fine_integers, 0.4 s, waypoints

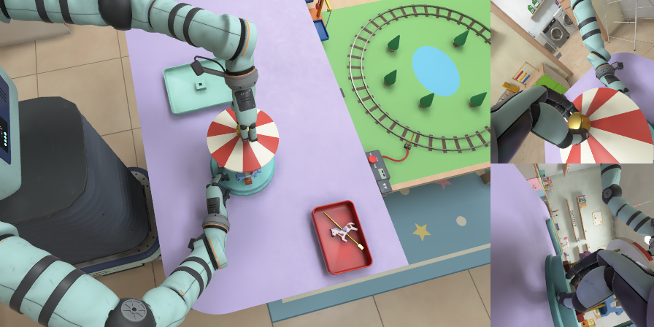R 497 -164 32, 50 49 -72, -6 84 53, 23, tips 13 22 104, 18 58 106, 3 57 105. L 560 -105 224, -1 1 -100, -9 100 2, 23, tips 14 -21 104, 18 -57 105, 4 -55 105. Base. Camera 473 -442 934, 9 34 -94, 97 -25 1
49737,-16409,3171,1117,25133,7501,2287,1253,2211,10405,1755,5840,10565,315,5676,10529,56007,-10547,22376,1340,-31311,-239,2261,1414,-2103,10436,1766,-5715,10497,366,-5533,10454,0,0,0

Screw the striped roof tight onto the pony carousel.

49714,-16409,2469,954,25202,7266,808,1268,2206,10407,1855,4635,10354,319,5655,10527,56038,-10550,22323,-1242,-31288,-184,837,1404,-3585,10036,1701,-4584,10139,358,-5118,10300,-28,4,-4
